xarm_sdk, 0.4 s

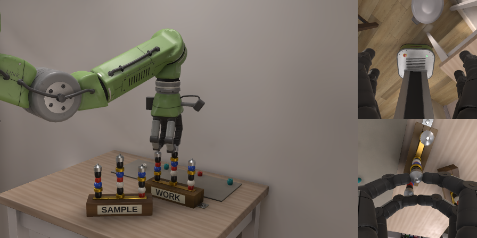R 281 -526 944, -1 0 -100, -92 39 0, 13, tips 18 -15 130, 18 14 130, -18 6 127, -18 -6 127. L 460 -10 987, 0 0 -100, 0 -100 0, 126, tips 18 74 147, 18 -74 147, -18 -74 147, -18 74 147. Base. Camera -658 -377 1253, 96 -18 -23, -18 -98 3
right.set_servo_cartesian([280.5, -526.1, 943.8, 179.8, -0.3, -112.9])
right.set_gripper_position(88)
right.move_thumb(17.9, -15.3, 130.5)
right.move_index(18.4, 13.8, 130.4)
right.move_middle(-18.4, 6.1, 127.2)
right.move_ring(-18.4, -6.4, 127.1)
left.set_servo_cartesian([459.6, -9.8, 986.8, -179.9, 0.1, 0.0])
left.set_gripper_position(850)
left.move_thumb(18.4, 74.0, 146.6)
left.move_index(18.4, -74.1, 146.5)
left.move_middle(-18.4, -74.1, 146.5)
left.move_ring(-18.4, 74.1, 146.5)
base.move(0.0, 0.0, 0.0)

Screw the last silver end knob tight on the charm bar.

right.set_servo_cartesian([289.9, -538.6, 943.2, 179.7, -0.1, -164.4])
right.set_gripper_position(0)
right.move_thumb(18.9, -12.3, 128.6)
right.move_index(18.4, 9.5, 128.7)
right.move_middle(-18.4, 9.4, 128.6)
right.move_ring(-18.4, -9.7, 128.6)
left.set_servo_cartesian([459.4, -10.1, 986.9, -179.9, 0.1, 0.0])
base.move(0.0, -0.1, 0.0)
